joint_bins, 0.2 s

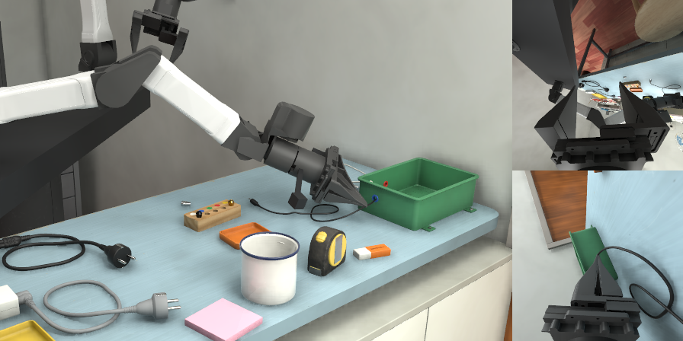R joints 16 79 49 -16 97 -72, 773 -164 39, 91 13 -38, -40 21 -89, 0. L joints 24 -5 113 59 53 -43, 274 120 216, -8 -63 -77, 93 23 -28, 75. Camera 778 -1341 514, -16 93 -34, 98 18 2

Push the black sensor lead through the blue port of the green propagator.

128 137 120 120 119 113 71 128 128 128 128 128 128 255
